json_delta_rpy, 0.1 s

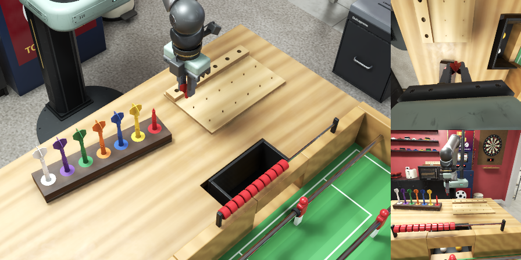R 658 -58 156, 0 0 -100, 100 8 0, 20. Base. Camera 1377 -716 1130, -47 45 -76, 68 73 1

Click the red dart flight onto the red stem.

{"arm": {"position": {"x": -5.5, "y": -13.5, "z": 6.0}, "rotation": {"roll": -0.5, "pitch": -0.3, "yaw": -9.0}, "grip": 0.00}}
